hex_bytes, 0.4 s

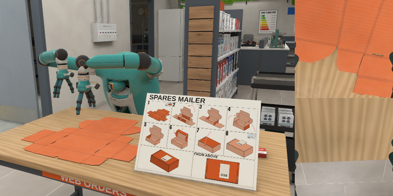R -512 360 1632, 1 100 -3, -40 -2 -92, 126, tips 0 -75 146, 12 74 147, -12 74 147. L -322 376 1346, -1 100 0, -28 0 -96, 126, tips 0 75 145, 12 -74 147, -12 -74 147. Base. Camera 501, 0 24 97, 100 1 0

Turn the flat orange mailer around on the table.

8008008008008008000008008008008008008008008008008F99F599480680223B000800800800800800800800800800800800800
